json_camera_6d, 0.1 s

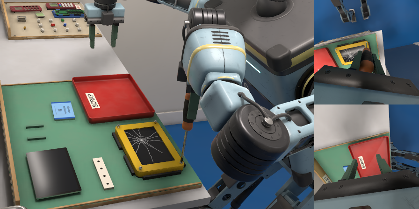R -168 -190 1324, -12 84 53, 93 -10 36, 56. L 81 12 995, -10 85 52, -8 52 -85, 29. Base. Camera 708, 13 -85 -52
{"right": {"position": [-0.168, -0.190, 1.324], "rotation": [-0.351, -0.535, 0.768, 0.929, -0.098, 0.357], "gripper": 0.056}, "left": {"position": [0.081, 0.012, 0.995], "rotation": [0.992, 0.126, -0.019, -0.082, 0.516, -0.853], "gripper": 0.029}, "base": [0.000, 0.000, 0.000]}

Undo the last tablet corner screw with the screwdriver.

{"right": {"position": [-0.168, -0.190, 1.324], "rotation": [-0.351, -0.535, 0.768, 0.929, -0.097, 0.357], "gripper": 0.056}, "left": {"position": [0.080, 0.018, 0.999], "rotation": [0.994, 0.108, 0.011, -0.047, 0.521, -0.852], "gripper": 0.000}, "base": [0.000, 0.000, 0.000]}
